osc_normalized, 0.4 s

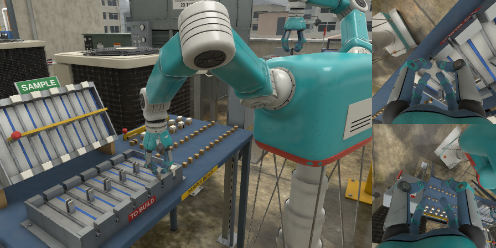R 270 -197 396, 1 0 -100, 0 100 0, 40, tips 0 -27 123, 26 0 123, 0 26 123, -26 0 123. L 179 525 92, -1 0 -100, -36 93 1, 20, tips 0 16 121, 14 0 121, 0 -18 122, -14 0 120. Base. Camera -448 859 488, 77 -54 -34, -57 -82 -1

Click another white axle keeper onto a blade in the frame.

[0.000, 0.000, 0.000, 0.000, 0.000, 0.000, 0.36, 0.000, 0.000, 0.000, 0.000, 0.000, 0.000, 0.000, 0.000, 0.000, 0.000, 0.000, 0.000, -0.001, -0.003, -0.138, 0.000, 0.000, 0.000, 0.91, 0.000, 0.000, 0.000, 0.000, 0.000, 0.006, 0.000, 0.002, -0.007, -0.003, 0.000, 0.006, 0.000, 0.000, 0.000]
